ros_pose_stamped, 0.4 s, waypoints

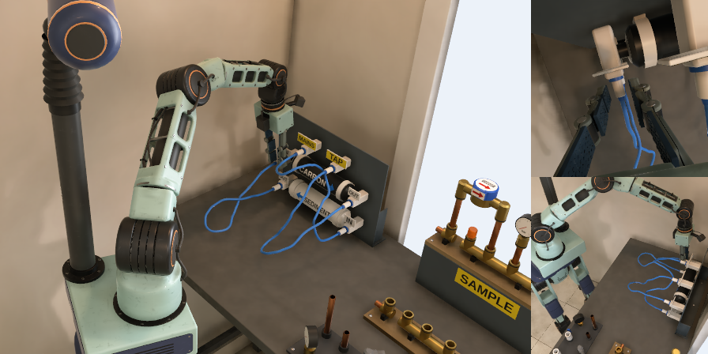R 521 462 168, 17 5 -98, 33 -94 1, 29. Base. Camera -206 -1016 1226, 35 75 -56, 92 -39 6
pose: {position: {x: 0.5211, y: 0.4616, z: 0.1678}, orientation: {x: -0.982, y: -0.168, z: -0.087, w: 0.011}}
gripper: {position: 0.0294}
base: {forward: 0.0000, left: 0.0000, turn_left: 0.000}

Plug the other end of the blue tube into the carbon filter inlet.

pose: {position: {x: 0.4905, y: 0.4524, z: 0.2099}, orientation: {x: -0.982, y: -0.168, z: -0.084, w: 0.011}}
gripper: {position: 0.0470}
base: {forward: 0.0001, left: 0.0000, turn_left: 0.000}
